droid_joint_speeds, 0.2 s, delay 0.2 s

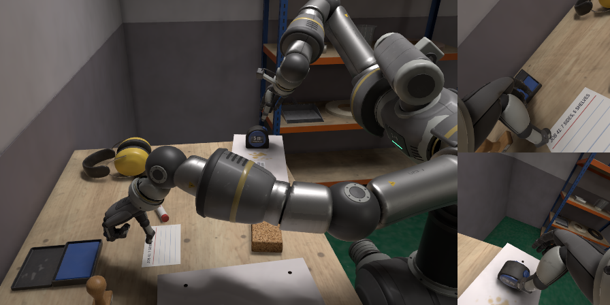R joints 10 141 39 134 -79 96 -5, 554 -260 1031, 33 -7 -94, -18 -98 1, 62, tips 13 3 104, 18 76 105, 3 77 105, -10 78 102, -23 78 91. L joints 122 24 -73 50 71 -64 13, 913 167 944, -1 -1 -100, -97 23 1, 46, tips 12 0 102, 13 -79 103, 5 -36 62, -8 -34 56, -17 -33 50. Torso joints 113. Camera 786 766 1430, -11 -88 -45, -99 12 0

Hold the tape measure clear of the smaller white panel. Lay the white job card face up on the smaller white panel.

[-0.38, -0.10, 0.16, 0.07, -0.29, 0.05, 0.20, 0.30, -0.001, 0.016, 0.000, 0.000, -0.010, 0.000, 0.000, -0.006, 0.000, 0.000, -0.019, 0.000, 0.000, -0.020, 0.004, -0.06, 0.40, -0.08, 1.04, -0.19, -0.15, 0.68, 0.43, 0.000, 0.000, 0.000, 0.000, 0.000, 0.000, 0.000, 0.000, 0.000, 0.000, 0.000, 0.000, 0.000, 0.000, 0.000, -0.006]
